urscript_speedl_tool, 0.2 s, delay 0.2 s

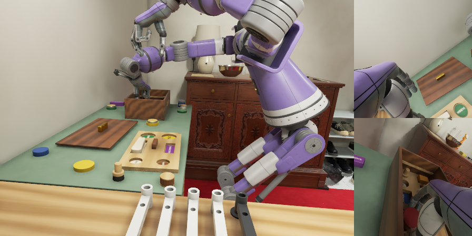R -176 261 1187, -1 100 1, 48 0 88, 39, tips 7 20 124, 25 73 125, 7 75 125, -10 43 56. L -87 0 750, 0 100 0, 99 0 -12, 45, tips 15 -9 125, 21 -71 127, 4 -67 126, -10 -40 66. Base. Camera 1072, 1 27 96, 100 -4 0

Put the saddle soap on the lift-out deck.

speedl(in_tool([-0.037, 0.017, -0.143, 0.00, 0.00, 0.00]), a=5) # right
rq_move(116) # right
set_thumb([0.015, 0.000, 0.003]) # right
set_index([-0.002, 0.008, 0.000]) # right
set_middle([0.000, 0.000, 0.000]) # right
set_ring([0.000, -0.003, 0.014]) # right
speedl(in_tool([0.000, 0.000, 0.000, 0.00, 0.00, 0.00]), a=5) # left
rq_move(137) # left
set_thumb([0.000, 0.000, 0.000]) # left
set_index([0.000, 0.000, 0.000]) # left
set_middle([0.000, 0.000, 0.000]) # left
set_ring([0.000, 0.000, 0.000]) # left
set_base([0.000, 0.000, 0.00])
